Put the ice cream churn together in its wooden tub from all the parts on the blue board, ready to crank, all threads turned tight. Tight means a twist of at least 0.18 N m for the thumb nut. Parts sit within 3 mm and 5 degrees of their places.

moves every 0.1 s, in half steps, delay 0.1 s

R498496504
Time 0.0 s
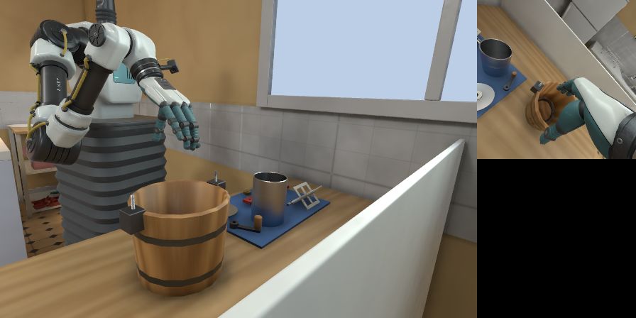C514 R466525394500600500586500448096t515488623i521606624m504606625r487607622l472604602e390532408

B499503502
B497510506
R502496505 B495520512
B492529517
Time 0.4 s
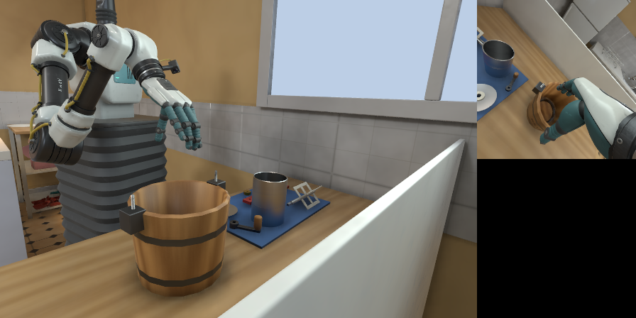C514 R469525399500600501587500450096t515488623i521606624m504606625r487607622l472604602e393532412

B489537522
R500496509 B487545526
B485550530
B484552532
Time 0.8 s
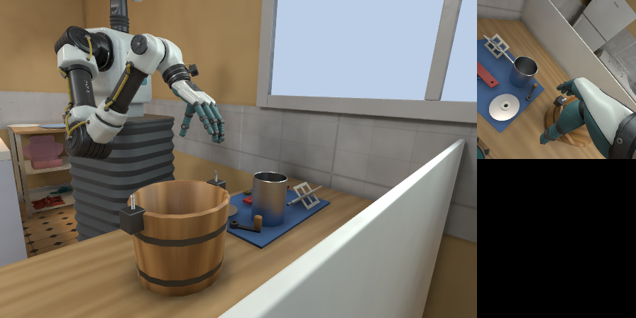C514 R481524426500600500590500457096t515488623i521606624m504606625r487607622l472604602e404532432

B484553532
B485552531
B486549530
B487545527
